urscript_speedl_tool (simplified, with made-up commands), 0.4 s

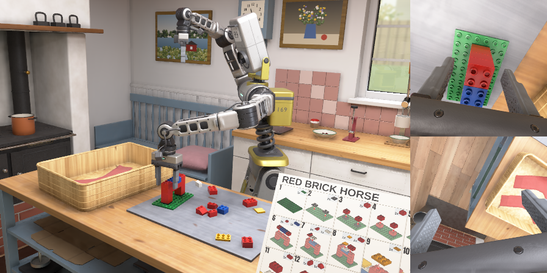R -104 82 1853, 0 100 0, 5 0 -100, 110. L -129 523 1336, 0 100 0, -89 0 46, 64. Base. Camera 618, 1 24 97, 100 -3 0

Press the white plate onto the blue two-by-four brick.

right: speedl(in_tool([0.000, 0.000, 0.000, 0.00, 0.00, 0.00]), a=5)
right: rq_move(0)
left: speedl(in_tool([-0.015, -0.036, -0.091, 0.00, 0.00, -0.08]), a=5)
left: rq_move(106)
set_base([0.000, 0.000, 0.000])
